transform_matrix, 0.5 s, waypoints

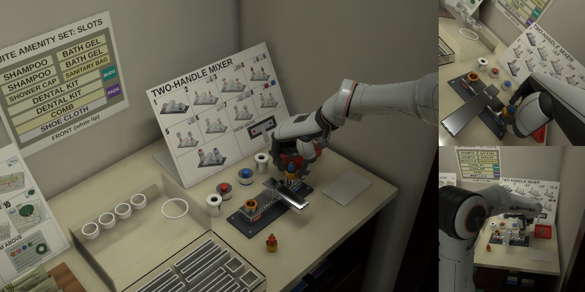R 618 -126 85, -1 -1 -100, 97 25 -1, 22, tips 22 36 177, 22 97 178, 9 62 105, -14 57 94, -30 55 85. Base. Camera -11 595 964, 61 -47 -64, -64 -76 -6
matrix: -0.250 0.968 -0.008 0.618 0.968 0.250 -0.006 -0.126 -0.004 -0.009 -1.000 0.085; gripper: 0.022; thumb: 0.022 0.036 0.177; index: 0.022 0.097 0.178; middle: 0.009 0.062 0.105; ring: -0.014 0.057 0.094; little: -0.030 0.055 0.085
base: 0.000 0.000 0.000

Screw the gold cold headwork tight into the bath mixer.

matrix: -0.843 0.538 -0.006 0.618 0.538 0.843 0.003 -0.125 0.006 -0.001 -1.000 0.084; gripper: 0.017; thumb: 0.022 0.041 0.176; index: 0.022 0.092 0.178; ring: -0.014 0.057 0.093; little: -0.030 0.055 0.084
